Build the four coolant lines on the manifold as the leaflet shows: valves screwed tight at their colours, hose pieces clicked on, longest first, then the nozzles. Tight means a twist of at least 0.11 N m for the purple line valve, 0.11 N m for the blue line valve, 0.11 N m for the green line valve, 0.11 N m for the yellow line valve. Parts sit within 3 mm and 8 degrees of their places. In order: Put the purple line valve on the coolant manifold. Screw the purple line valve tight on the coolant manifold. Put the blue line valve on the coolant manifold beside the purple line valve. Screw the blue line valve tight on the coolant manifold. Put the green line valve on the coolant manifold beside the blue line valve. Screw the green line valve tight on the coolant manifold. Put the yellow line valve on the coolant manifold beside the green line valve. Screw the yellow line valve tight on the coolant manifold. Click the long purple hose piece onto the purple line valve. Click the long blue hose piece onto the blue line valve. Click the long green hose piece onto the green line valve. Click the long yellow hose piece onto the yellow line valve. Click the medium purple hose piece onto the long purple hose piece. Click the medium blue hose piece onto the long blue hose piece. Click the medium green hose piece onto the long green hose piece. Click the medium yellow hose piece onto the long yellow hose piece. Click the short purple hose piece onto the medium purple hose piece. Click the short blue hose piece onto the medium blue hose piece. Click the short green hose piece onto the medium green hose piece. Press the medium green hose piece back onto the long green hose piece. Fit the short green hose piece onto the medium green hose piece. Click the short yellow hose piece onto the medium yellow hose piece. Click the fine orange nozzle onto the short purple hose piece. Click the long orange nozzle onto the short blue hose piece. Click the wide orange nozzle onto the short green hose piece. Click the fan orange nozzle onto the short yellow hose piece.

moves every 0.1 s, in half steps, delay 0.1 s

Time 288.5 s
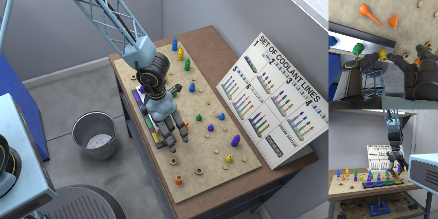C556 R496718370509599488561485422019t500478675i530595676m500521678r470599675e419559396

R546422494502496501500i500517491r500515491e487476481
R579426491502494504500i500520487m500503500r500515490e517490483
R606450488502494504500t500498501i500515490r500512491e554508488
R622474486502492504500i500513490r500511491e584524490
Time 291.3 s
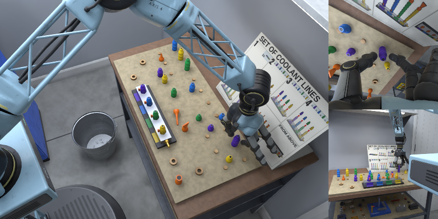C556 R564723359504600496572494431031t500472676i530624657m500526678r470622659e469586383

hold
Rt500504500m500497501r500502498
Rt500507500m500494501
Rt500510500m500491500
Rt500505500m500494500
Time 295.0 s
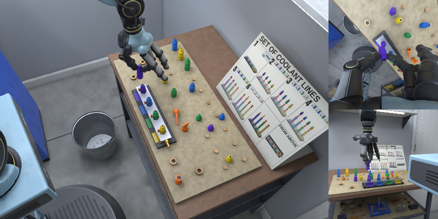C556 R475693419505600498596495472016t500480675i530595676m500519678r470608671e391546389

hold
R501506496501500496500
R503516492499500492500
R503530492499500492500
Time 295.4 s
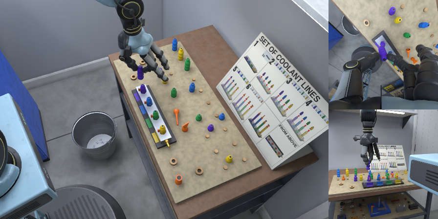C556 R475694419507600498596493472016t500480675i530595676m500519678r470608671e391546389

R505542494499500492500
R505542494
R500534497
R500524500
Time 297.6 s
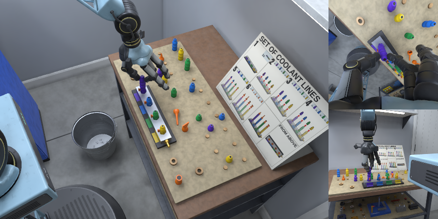C556 R476706418512599497595488472017t500479675i530595676m500520678r470608671e392552395

R502486501500498500500m500501500
R504478508500494500500t500500499m500501500
R513478532497476500500t500498500m500503500
R528484560497458500500t500494500i500510495m500505500r500506496
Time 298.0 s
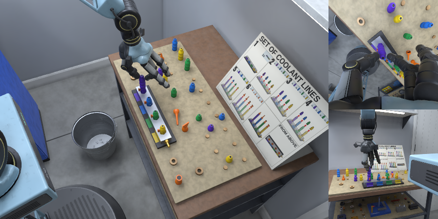C556 R477703418512599498596488474019t500478675i530595676m500521678r470608671e392550394

R542492585498440503500i500519489m500505500r500507495
R550496601498428503500t500496501i500520488
R554500609498422503500t500498501i500518488r500506496e565536523
R553504614499420502500i500511492r500505496e568544525
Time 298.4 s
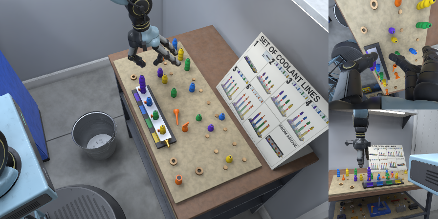C556 R485701436510599500598490517029t500473675i530611667m500526678r470612667e401554396

R555510615500420503500t500499500i500508494r500506495e577548524
R556512613500420503500r500509493
R556516613502420504500
R553520611503424502500i500501499r500505496
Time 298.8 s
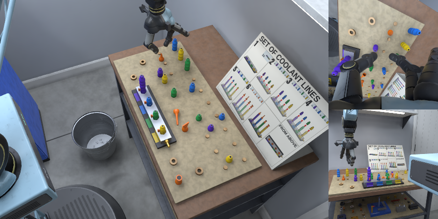C556 R498703464506600502565494575031t500472676i530624658m500526678r470622660e421569404

R549524598503430502500
R542528585503440502500
R533532569503452502500
R524532552504464501500
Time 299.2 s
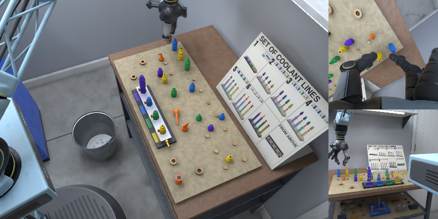C556 R507707482502600504526496596031t500471676i530624657m500526678r470624657e434582407

R513528532503478500500e519544511
R507522515503490500500e507528510
R501514506
hold
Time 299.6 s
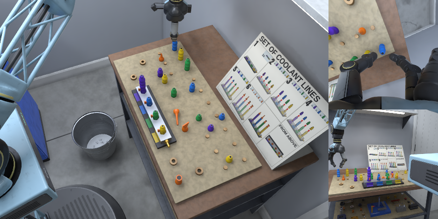C556 R511713490500600505507495600031t500471676i530625657m500526678r470625657e440594410

hold
R502508497
R504518495
R505530494
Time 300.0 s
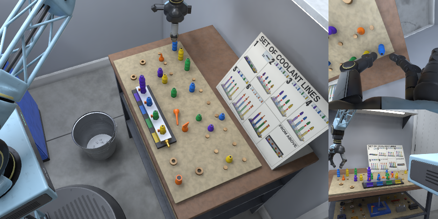C556 R511715490501600506507494600031t500471676i530625657m500526678r470625657e440594410

R502538497
R503534500
R501522498
R500510497
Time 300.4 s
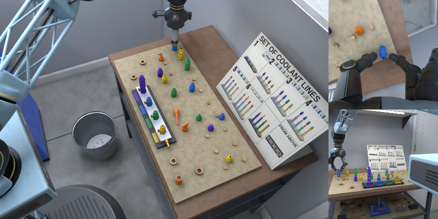C556 R512722489500600506507494600031t500471676i530625657m500526678r470625657e441598411

hold
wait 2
Rt500501500m500498500
Rt500505500m500495500
Rt500508500m500492500
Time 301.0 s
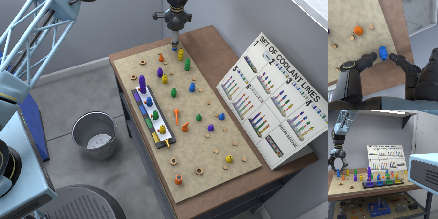C556 R512723489501600506507494600030t500472676i530625657m500526678r470625657e441598411

Rt500511500m500490500
Rt500503499m500495498
Rt500511495i500495504m500480491r500497503
R500500500t500521490i500493506m500465482r500493506
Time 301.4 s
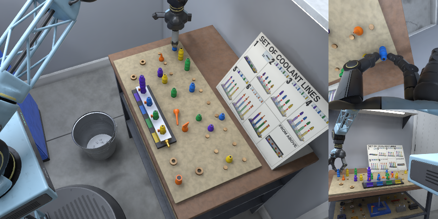C556 R512723489501600506507494600019t500478676i530624657m500520678r470625657e441598411

Rt500527487i500493506m500460478r500493506
R500498500t500525488i500492506m500463480r500492506
R500488500t500523490i500492506m500468484r500492506
R500480497t500519492i500492506m500474488r500492506
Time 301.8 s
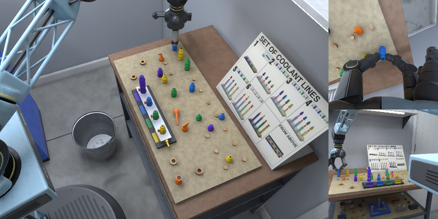C556 R512722489501600506507494600009t500481674i530615665m500514675r470616665e441598411

R497458488t500520491i500492505m500472486r500492505
R490442473500502500500
R482434450500506500500t500521490i500496502m500470484r500496502
R476436425500508500500t500522490i500495503m500469484r500495503
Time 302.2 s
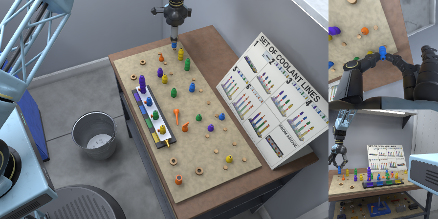C556 R510713485501600506509494599010t500481674i530606671m500514676r470606670e440590408

R470442406499510502500t500523490i500494503m500468483r500494503e462398454
R466450398499512502500e460404453
R465460395497512500500t500524489i500496502m500466481r500495502
R465464392497510500500t500524488i500496502m500465480r500495502
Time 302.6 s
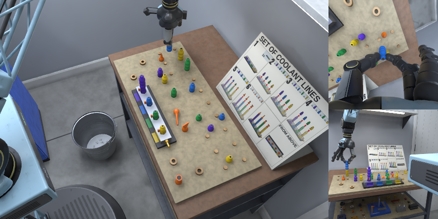C556 R503701465502600507516493598009t500481674i530600674m500514676r470600674e432568398

R465468389499512502500
R464474387499512502500
R464478387497512500500t500525488i500498501r500498501
R463480388497512500500e468444446
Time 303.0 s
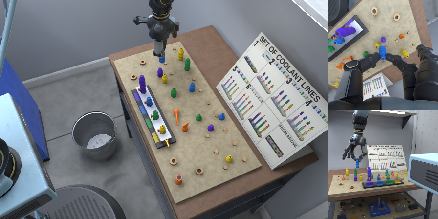C556 R495695441502600507525493597009t500481674i530597676m500514676r470596675e425551385

R463484391496512502500e470450446
R465488395498510503500e476456445
R470492403499510502500e481462451
R473496415497510500500
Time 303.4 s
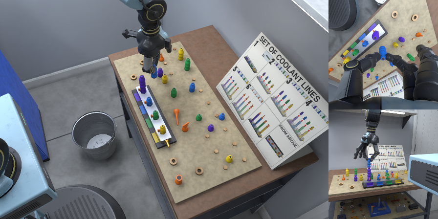C556 R487692418502600507533493594009t500482674i530596676m500514676r470595676e419539372

R479500435497506500500
R485504449497504500500
R491508466497504500500
R493508480
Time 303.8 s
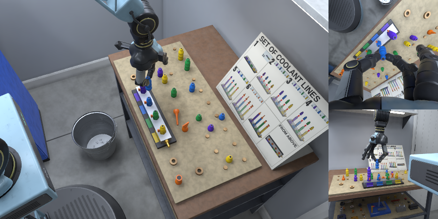C556 R483692404503600506537494593009t500482674i530596676m500514676r470595676e417533364

R497506490
R500502497
hold
hold
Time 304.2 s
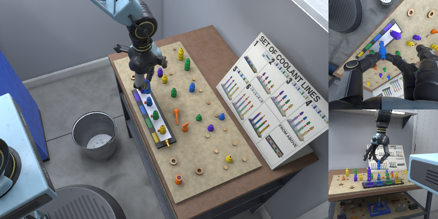C556 R482693402503600505538494592009t500482674i530596676m500514676r470595676e417533363

R503506500
R504516498499500502500
R504528498
R503536500
